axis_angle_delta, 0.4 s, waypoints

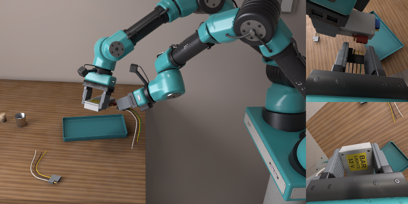R 774 -26 200, 25 46 -85, 86 -51 -2, 55. L 673 -41 190, 79 -30 -54, -50 -82 -28, 34. Camera 769 1246 984, -13 -84 -52, -99 12 6

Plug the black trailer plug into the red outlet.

right position: 0.0 0.0 0.1; rotation: -0.88 0.41 -0.25 0.1; gripper: 4.6
left position: 0.0 0.0 0.0; gripper: 0.0
